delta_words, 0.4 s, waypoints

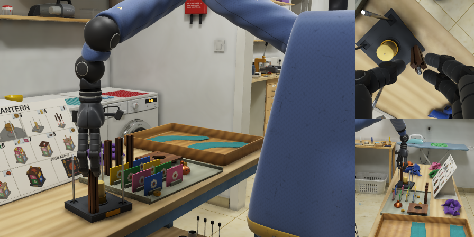R -223 356 1143, 2 100 -3, 2 -3 -100, 29, tips 0 -27 176, 15 25 178, -15 25 178. Camera 506, 0 19 98, 100 -2 0

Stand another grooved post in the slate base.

R left 1 up 59 away 32 ccw 1 open 1t500501500i500501500m500500500
